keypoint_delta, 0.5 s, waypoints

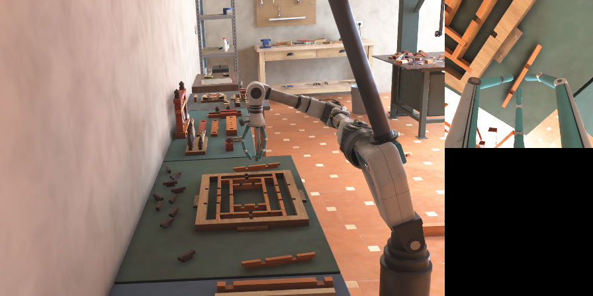R 107 650 1939, -4 100 -1, -16 1 99, 30, tips 0 -21 199, 19 11 199, -18 11 199. Base. Camera 710, -2 29 96, 100 6 0

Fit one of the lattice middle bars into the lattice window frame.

R502518510502500498500499507t500501500i500500500m500500500 B500500500
